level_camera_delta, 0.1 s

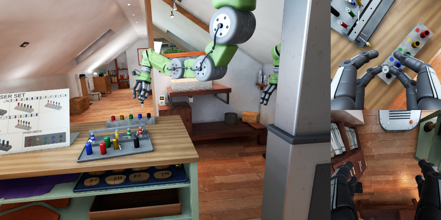R 578 242 958, 0 100 0, -100 0 -3, 126, tips 18 -74 147, 18 74 147, -18 74 147, -18 -74 147. L -165 195 1072, -29 92 -28, -69 1 73, 29, tips 18 23 146, 18 -23 146, -18 -14 147, -18 13 147. Base. Camera 369, -2 25 97, 100 7 0

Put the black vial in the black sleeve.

R500500500500500500500 L518511531500505500499t500499500i500500500m500507498r500493498 B500500500
